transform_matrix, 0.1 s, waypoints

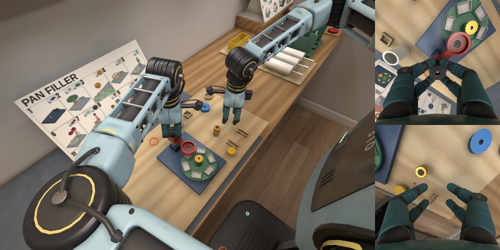R 395 -156 87, 0 0 -100, 55 -84 0, 35, tips 19 -26 131, 19 25 131, -19 25 131, -19 -26 131. L 482 45 127, 0 0 -100, -69 73 0, 6, tips 19 11 130, 19 -11 131, -19 -11 130, -19 12 130. Base. Camera 204 262 608, 43 -43 -79, -74 -67 -3
right matrix: 0.837 0.548 -0.004 0.395 0.548 -0.837 0.000 -0.156 -0.003 -0.002 -1.000 0.087; gripper: 0.035; thumb: 0.019 -0.026 0.131; index: 0.019 0.025 0.131; middle: -0.019 0.025 0.131; ring: -0.019 -0.026 0.131
left matrix: -0.726 -0.688 0.001 0.482 -0.688 0.726 0.004 0.045 -0.003 0.002 -1.000 0.127; gripper: 0.006; thumb: 0.019 0.011 0.130; index: 0.019 -0.011 0.131; middle: -0.019 -0.011 0.130; ring: -0.019 0.012 0.130
base: 0.000 0.000 0.000

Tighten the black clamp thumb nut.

right matrix: 0.836 0.549 -0.001 0.396 0.549 -0.836 -0.003 -0.156 -0.003 0.001 -1.000 0.087; thumb: 0.019 -0.025 0.131; index: 0.019 0.026 0.132; middle: -0.019 0.026 0.131; ring: -0.019 -0.025 0.132
left matrix: -0.725 -0.689 0.002 0.481 -0.689 0.725 0.005 0.045 -0.005 0.002 -1.000 0.128; gripper: 0.013; thumb: 0.019 0.015 0.130; index: 0.019 -0.016 0.131; middle: -0.019 -0.015 0.130; ring: -0.019 0.016 0.131
